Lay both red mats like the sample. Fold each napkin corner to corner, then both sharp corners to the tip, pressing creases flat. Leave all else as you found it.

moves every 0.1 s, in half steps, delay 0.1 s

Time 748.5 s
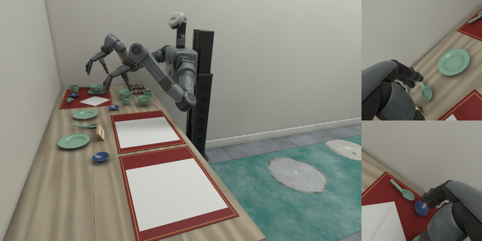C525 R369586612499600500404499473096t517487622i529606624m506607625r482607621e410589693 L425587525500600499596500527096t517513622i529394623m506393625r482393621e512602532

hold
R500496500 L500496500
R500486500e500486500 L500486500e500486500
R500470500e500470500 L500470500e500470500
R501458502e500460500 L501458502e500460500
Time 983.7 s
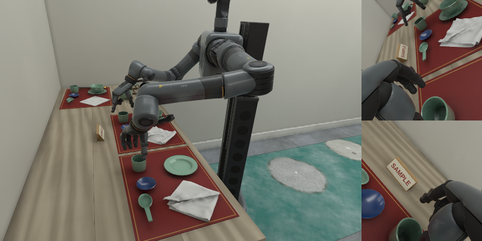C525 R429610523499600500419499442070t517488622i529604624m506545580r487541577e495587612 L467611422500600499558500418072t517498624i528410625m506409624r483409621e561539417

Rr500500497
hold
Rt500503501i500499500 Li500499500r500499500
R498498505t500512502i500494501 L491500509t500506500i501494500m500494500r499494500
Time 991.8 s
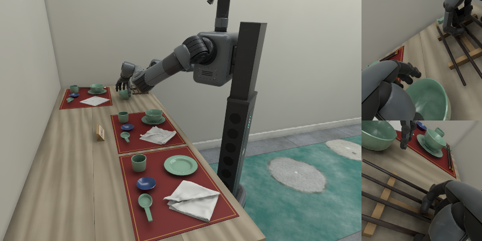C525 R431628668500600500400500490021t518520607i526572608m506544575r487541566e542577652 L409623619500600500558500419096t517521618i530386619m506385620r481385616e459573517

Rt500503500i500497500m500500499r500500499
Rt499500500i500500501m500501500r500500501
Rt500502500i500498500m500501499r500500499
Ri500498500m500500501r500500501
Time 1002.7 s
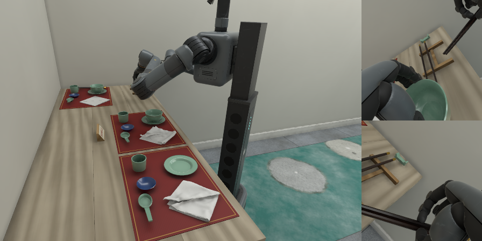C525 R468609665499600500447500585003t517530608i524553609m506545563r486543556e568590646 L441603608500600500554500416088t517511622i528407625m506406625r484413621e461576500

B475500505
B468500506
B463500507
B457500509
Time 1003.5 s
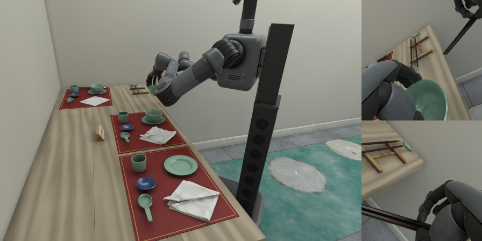C525 R493608646499600500443500582003t517530608i524553609m506545563r486543556e592590633 L468603588500600500557500418088t517511622i528407625m506406625r484413621e490576482

B436499510
B433499512
B430499513
B428499511
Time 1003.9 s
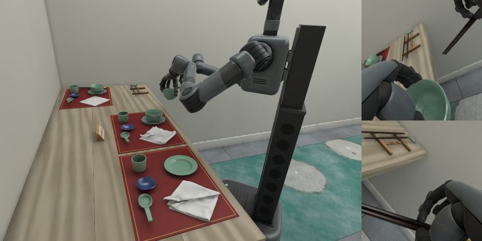C525 R515608631499600500440500580003t517530608i524553609m506545563r486543556e613590621 L492603572500600500560500420088t517511622i528407625m506406625r484413621e517576467

B427499512
B427499512
L500500500 B426499512
B427499512
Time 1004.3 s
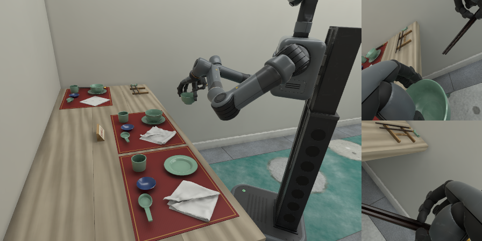C525 R540608615499600500437500578003t517530608i524553609m506545563r486543556e639590609 L520602555500600500563500422088t517511622i528407625m506406625r484413621e548576452

B429499512
B431499512
Ri499495497 B432499512
B435499511
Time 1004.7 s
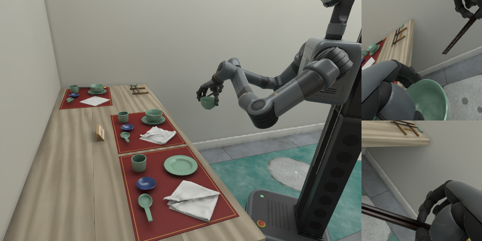C525 R565608600499600500434499576003t517530608i524553609m506545563r486543556e664590597 L547602539500600500566500425088t517511622i528407625m506406625r484413621e580576437

Li500510500m499505500r499501500 B438499510
B443500509
B446500508
Lt501488503i500509501m499504500r499501500 B452500508
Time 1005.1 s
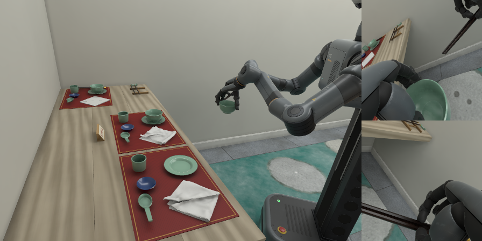C525 R587608588499600500432499574003t517530608i525553609m506545563r486543556e686590589 L571602527500600500568500427087t516511622i528408624m506406625r484413621e607576425

B457500509
B462500508
B468500507
B474500505
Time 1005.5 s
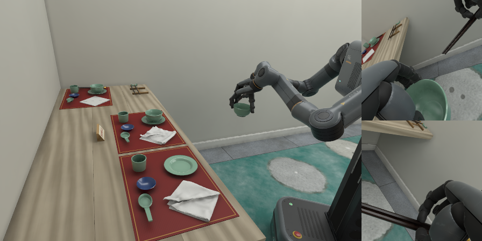C525 R602608580499600500431499572003t517530608i525553609m506545563r486543556e703590583 L587602519500600500570500428088t517511622i528408624m506406625r484413621e627576418

Li500509501m499504500r499501500 B480500503
B487500502
Li500509501m499504500r499501500 B494500502
Li500509501m499504500r499501500 B501500504
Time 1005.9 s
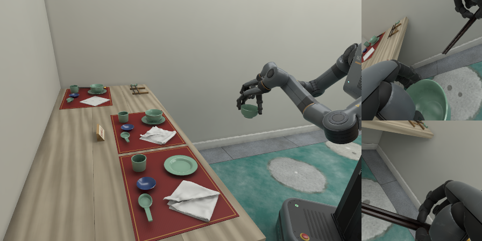C525 R609608577499600500430499571003t517530608i525553609m506545563r486543556e710590580 L595602516500600500570500429088t517511622i528408625m506406625r484414621e636576414

Li500509501m499504500r499501500 B511500511
Li500509500r499501500 B522500522
L495502498i500509500r499501500 B532501534
R493502499 Li500509500r499501500 B541502544
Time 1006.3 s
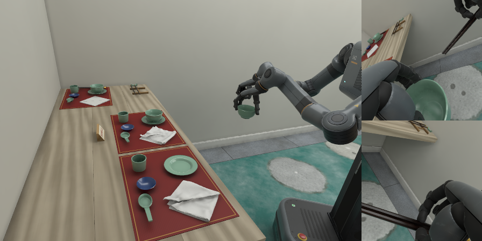C525 R599608574499600500427499569003t517530608i525553609m506545563r486543556e703590581 L587602512500600500573500432088t517512622i528408624m506406625r484414621e634576413

R494500496 Li500508501m499504500r499501500 B549502552
Li500508501m499504500r499501500 B556503556
L499500498i500508501m499504500r499501500 B562503562
Li500509501m499504500r499501500 B565504567
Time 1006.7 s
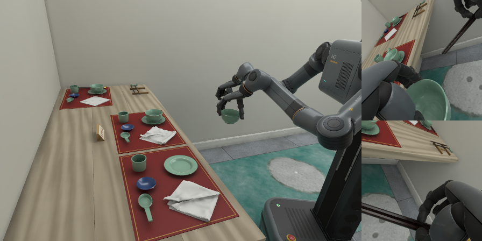C525 R563608556499600499417499556003t517530608i525554609m506545563r486543556e668590580 L562602493500600500583500445088t517511622i528408624m506406625r484414621e625576404

R496502497t501504497 Li500509501m499504500r499501500 B566504568
Li500509501m499504500r499501500 B567505569
Li500509501m499504500r499501500 B566504566
Ri500495498 Li500509500r499501500 B562504562
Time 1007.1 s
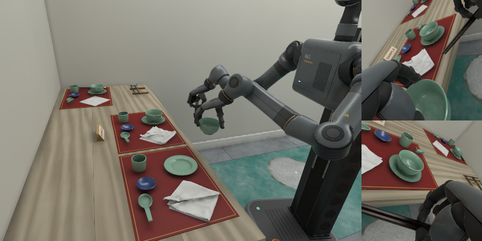C525 R521608525499600499407500537003t517530608i525554609m506545563r486543556e620590570 L533603463500600500593500463088t517511622i528408625m506406625r484414621e614576389

L502498499i500509500r499501500 B558503557
Li500509501m499504500r499501500 B551503551
Li500508501m499504500r499501500 B543502543
R505496502 Li500509501m499504500r499501500 B534502534
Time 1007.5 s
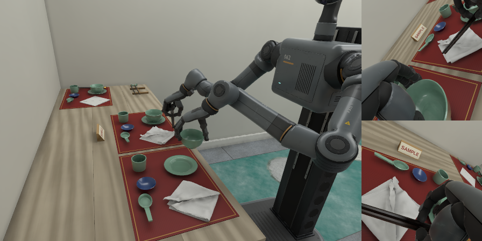C525 R492609494500600499402500521003t517530608i525554610m506545563r486543556e580590554 L514603435500600500598500479088t517511622i528408624m506406625r484414621e607576375

L504496503498500501500i500509501m499504500r499501500 B525501524
R505496504 L505496504i500509501m499504500r499501500 B514501513
R504498507 L504496507i500509501m499504500r499501500
Li500509500m499504499r499501500
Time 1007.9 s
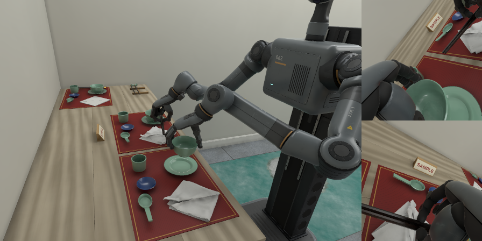C525 R483609481500600500401500515003t517530608i525554610m506545563r486543556e563590545 L508603423500600500599499486088t517511622i528408625m506406625r484414621e604576368

Li500509500m499504499r499501500
R502498499 Li500509501m499504500r499501500
Li500508501m499504500r499501500
Li500509501m499504500r499501500
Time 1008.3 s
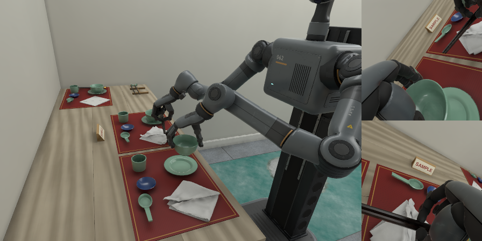C525 R484608482499600499401499515003t517530608i525554610m506545563r486543556e564590545 L509603424500600499599500485088t517512622i528408624m506406624r484414621e604576368

Li500509500m499504500r499501500
Li500509500m499504500r499501500
Li500509501m499504500r499501500
Li500508501m499504500r499501500
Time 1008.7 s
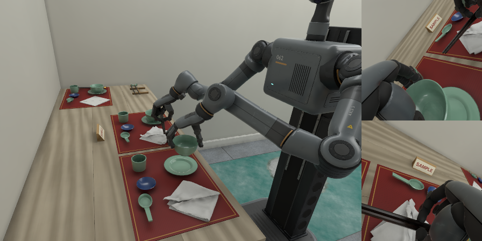C525 R484608482499600499401499515003t517530608i525554610m506545563r486543556e564590545 L509602424500600499599500486088t517512622i528408624m506406624r484414621e604576368

R497500504500502500500 L498506501i500508501m499504500r499501500 B500500500
R491500518500510500500 L497520504i500509501m499504500r499501500
R481500534500518500500 L496540509500502500500i500509501m499504500r499501500
R472500550498528501500 L491566513i500509501m499504500r499501500
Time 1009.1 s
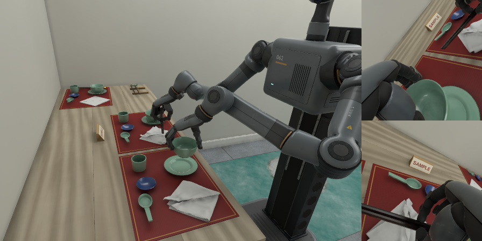C525 R482608484499600499402500520003t517530608i525554610m506545563r486543556e564590545 L509606424500600499599500485088t517512622i528408625m506406624r484414621e604576369

R466500560498534501500 L488576513500502500500i500509500m499504500r498501500
R464500566500536500500 L496562509i500509500m499504500r498501500
R464500566500536500500 L499536503i501509500m499504500r498501500
R468500566498536501500t502504497 L502516499i501508501m499504500r498501500
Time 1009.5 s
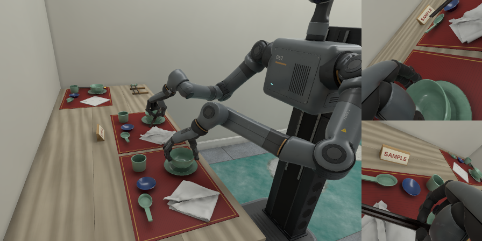C525 R474608497499600498410500544003t517530608i525554610m506545563r486543556e563590544 L507620427501600499599499484088t517512622i528408624m506406624r484414621e605581372

R470500565498536501500e487490502 Li501508501m499504500r498501500
R470500565500536500500i500494497 Li500508501m499504500r498501500
R471500566500536500500 Li500509501m499504500r498501500
R475500566501536502500 Li500509501m499504500r498501500
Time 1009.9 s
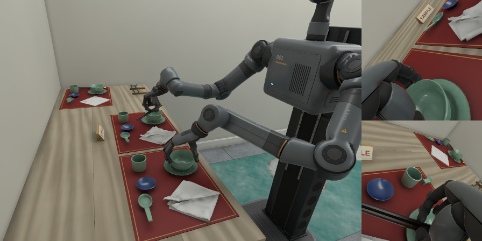C525 R467609511499600497425501566003t518530608i525554610m506545563r486543556e560588544 L507621427500600499599500484088t517512622i528408624m506406624r484414621e606581373

R478500567501536502500 Li500509501m499504500r498501500
R476500568499536503500 Li500509501m499504500r498501500
R475500566499536503500 Li500509500m499504500r498501500
R475500565500536500500 Li501509500m499504500r498501500
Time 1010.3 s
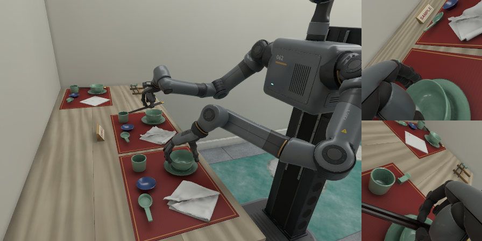C525 R461609526497600497446501584003t518530608i525554610m506545563r486543556e557586543 L507621427500600499599500484088t517512622i528408625m506406624r484414621e606581373

R473500565500536500500 Li501509500m499504500r498501500
R472500568501536502500t501504497e469474496 Li501508501m499504500r498501500
R473500565501536502500e469472496 Li501508501m499504500r498501500
R473500565501536502500 Li501508501m499504500r498501500
